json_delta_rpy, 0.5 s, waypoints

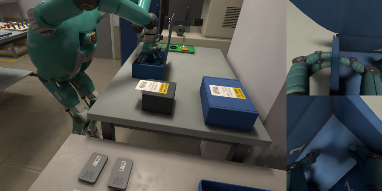R 572 -78 869, 11 -10 -99, -60 -80 2, 75, tips 0 -45 144, 12 45 147, -12 48 145. L 592 72 867, 62 7 -78, 16 -99 3, 13, tips 0 19 130, 12 -11 130, -12 -12 130. Base. Camera 822 -882 1246, -28 79 -54, 93 35 3

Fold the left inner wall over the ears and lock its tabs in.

{"right": {"position": {"x": -1.1, "y": -1.7, "z": -16.2}, "rotation": {"roll": -0.3, "pitch": 0.3, "yaw": 0.0}, "thumb": {"thumb_x": 0.0, "thumb_y": -1.5, "thumb_z": 0.7}, "index": {"index_x": 0.0, "index_y": 0.4, "index_z": 0.0}, "middle": {"middle_x": 0.0, "middle_y": -3.4, "middle_z": 1.1}}, "left": {"position": {"x": 1.9, "y": -0.6, "z": -0.9}, "rotation": {"roll": 0.2, "pitch": -0.7, "yaw": -0.1}, "grip": 0.00, "thumb": {"thumb_x": 0.0, "thumb_y": -14.0, "thumb_z": -8.0}, "index": {"index_x": 0.0, "index_y": 13.0, "index_z": -6.0}, "middle": {"middle_x": 0.0, "middle_y": 13.0, "middle_z": -6.0}}, "base": {"forward": -0.6, "left": -0.4, "turn_left": 0.0}}
